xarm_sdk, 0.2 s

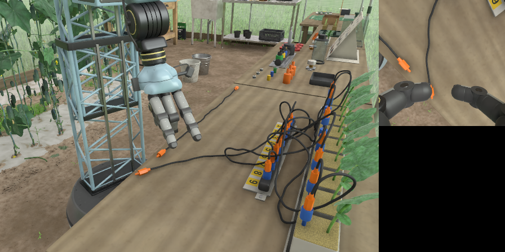R 631 -188 124, 20 3 -98, 94 -29 18, 27, tips 0 -26 158, 30 124 158, 0 24 160, -30 124 157. Base. Camera 1195 -618 495, -66 60 -45, 67 74 1
arm.set_servo_cartesian([631.4, -188.3, 123.9, 169.7, -4.9, 73.6])
arm.set_gripper_position(151)
arm.move_thumb(0.0, -26.4, 157.8)
arm.move_index(30.3, 123.8, 157.9)
arm.move_middle(0.0, 23.9, 159.9)
arm.move_ring(-30.3, 124.5, 156.9)
base.move(0.0, 0.0, 0.0)

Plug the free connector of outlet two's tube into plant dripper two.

arm.set_servo_cartesian([615.4, -243.0, 105.8, 174.8, -1.2, 79.8])
arm.set_gripper_position(148)
arm.move_thumb(0.0, -25.8, 157.5)
arm.move_index(30.3, 124.8, 156.9)
arm.move_middle(0.0, 24.3, 159.9)
arm.move_ring(-30.3, 124.7, 156.7)
base.move(-0.1, 0.0, 0.0)
